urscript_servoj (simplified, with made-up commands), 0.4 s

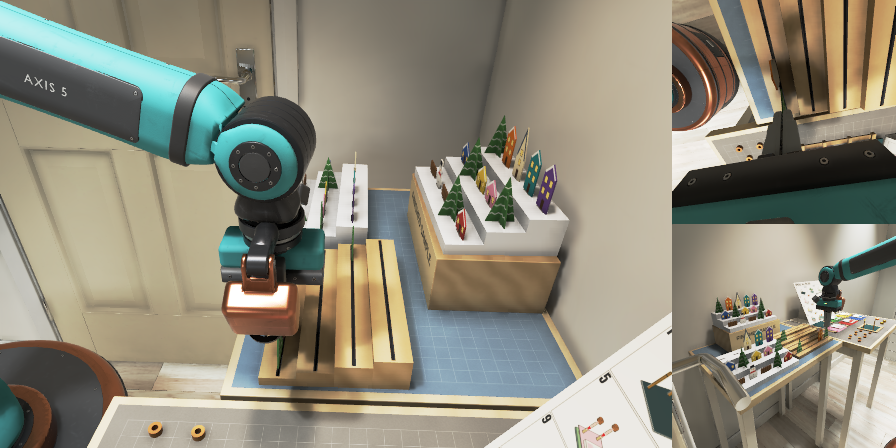R joints -11 1 106 0 73 84, 649 118 87, 0 0 -100, 95 31 0, 1. Camera 837 -243 475, -26 81 -53, 95 32 2
servoj([-0.1982, 0.0245, 1.8480, -0.0008, 1.2678, 1.4588])
rq_move(253)

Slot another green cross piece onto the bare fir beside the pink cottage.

servoj([-0.2687, 0.0097, 1.7127, -0.0014, 1.4168, 1.3053])
rq_move(254)
